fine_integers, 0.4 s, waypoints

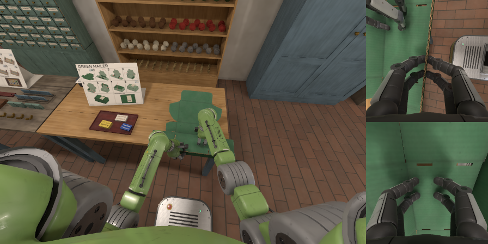R 517 -63 17, 1 0 -100, -100 1 -1, 28, tips 18 -23 147, 18 21 146, -18 22 146, -18 -23 147. L 401 54 53, 20 -36 -91, -98 -7 -19, 0, tips 18 5 144, 18 -8 146, -18 -10 147, -18 3 144. Base. Camera 101 9 806, 56 7 -82, 12 -99 0
51669,-6309,1744,-22100,22218,-31,2835,1849,-2311,14656,1842,2125,14606,-1842,2153,14618,-1842,-2337,14650,40072,5408,5276,21283,-20594,6122,0,1812,549,14387,1842,-775,14594,-1842,-985,14717,-1842,319,14353,0,0,0

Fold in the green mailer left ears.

51489,-6414,1177,-22162,22262,56,3236,1842,-2293,14695,1842,2526,14806,-1842,2554,14719,-1842,-2337,14664,42663,5331,4756,22362,-18676,3540,0,1830,-973,13526,1842,868,13843,-1842,1136,13777,-1842,-1741,13008,5,14,-1
